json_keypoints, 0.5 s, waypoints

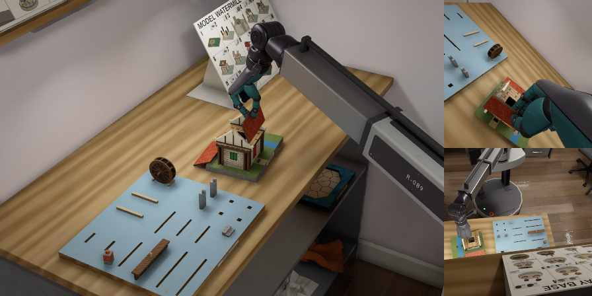R 642 -474 1017, -33 8 -94, 93 -16 -34, 0, tips 14 40 121, 23 55 121, 6 56 122, -8 29 64, -17 31 56. Base. Camera 336 1049 1954, 20 -80 -56, -97 -24 -2
{"arm": {"points": [682.1, -483.3, 1129.4, 633.0, -472.5, 1020.0, 651.8, -475.7, 1013.1], "thumb": [14.3, 40.1, 121.1], "index": [22.8, 55.1, 121.1], "middle": [5.6, 55.8, 121.6], "ring": [-8.2, 28.6, 63.8], "little": [-17.3, 30.8, 56.2]}, "base": [0.0, 0.0, 0.000]}

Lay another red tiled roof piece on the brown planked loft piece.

{"arm": {"points": [690.5, -483.4, 1114.1, 633.4, -472.3, 1008.7, 651.4, -475.9, 1000.5], "thumb": [15.5, 53.3, 115.8], "index": [21.4, 47.2, 118.4], "middle": [5.9, 49.9, 118.5], "ring": [-8.6, 28.8, 62.5], "little": [-16.7, 31.0, 57.5]}, "base": [-0.1, -0.2, 0.000]}
